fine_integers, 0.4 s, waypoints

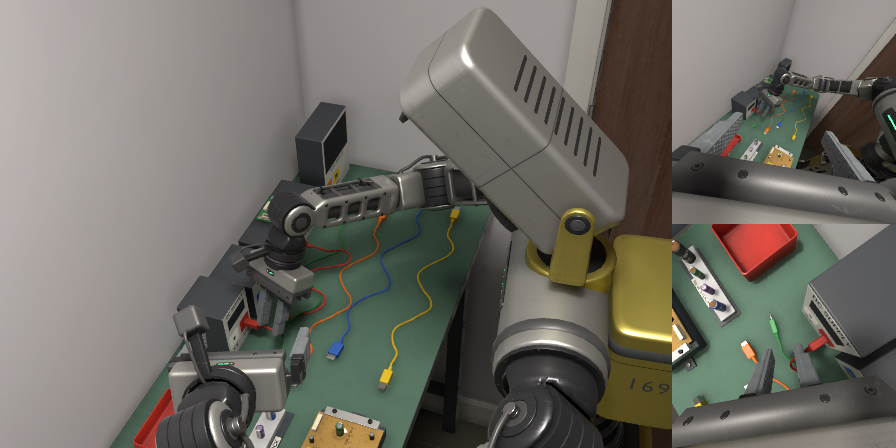R 493 -111 74, 16 34 -93, 88 -48 -2, 28. L 379 186 400, 15 -89 -43, -98 -20 8, 110. Base. Camera 102 704 1071, 23 -72 -66, -97 -26 -6
49315,-11106,7441,-24905,-14713,-4688,2781,37859,18612,39971,17150,-13353,10109,11000,0,0,0

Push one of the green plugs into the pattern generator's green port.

48939,-7899,6478,-23433,-16044,-4943,2781,37833,18617,39967,17147,-13351,10110,11000,20,-5,3
